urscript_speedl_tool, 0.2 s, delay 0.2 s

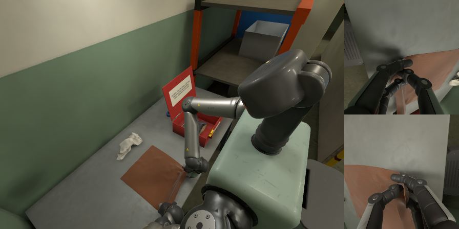R 87 984 504, -26 91 33, 75 40 -53, 0, tips 0 -2 142, 23 -13 139, 0 10 150, -23 -12 141. L -52 983 284, -24 90 36, -74 -41 53, 0, tips 0 -3 142, 23 13 139, 0 -15 151, -23 13 140. Base. Camera 1016, -1 69 73, 100 1 0

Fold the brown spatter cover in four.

speedl(in_tool([-0.004, -0.001, -0.002, -0.02, -0.03, 0.00]), a=5) # right
rq_move(210) # right
set_thumb([0.000, -0.140, 0.034]) # right
set_index([0.000, 0.093, 0.011]) # right
set_middle([0.000, 0.112, 0.015]) # right
set_ring([0.000, 0.092, 0.009]) # right
speedl(in_tool([0.000, -0.001, -0.003, 0.02, 0.03, 0.01]), a=5) # left
rq_move(207) # left
set_thumb([0.000, 0.157, 0.036]) # left
set_index([0.000, -0.093, 0.011]) # left
set_middle([0.000, -0.130, 0.019]) # left
set_ring([0.000, -0.093, 0.011]) # left
set_base([0.000, 0.000, 0.00])
